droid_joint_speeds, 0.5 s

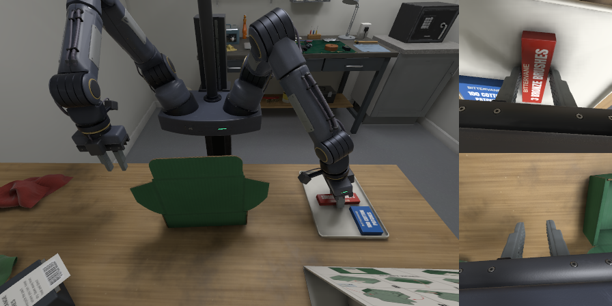R joints -13 34 -12 89 -15 59 6, 513 -212 1021, 0 0 -100, -7 100 0, 30. L joints -11 59 -53 86 10 35 68, 500 445 879, -2 34 -94, -100 -7 0, 41. Torso joints 576. Base. Camera 916 135 1422, -76 -5 -65, -4 100 -2

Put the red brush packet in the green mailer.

[0.00, 0.00, 0.00, 0.00, 0.00, 0.00, 0.00, 0.73, 0.00, 0.01, 0.00, -0.01, 0.00, 0.01, 0.01, 0.68, 0.000, 0.000, 0.000, 0.000]
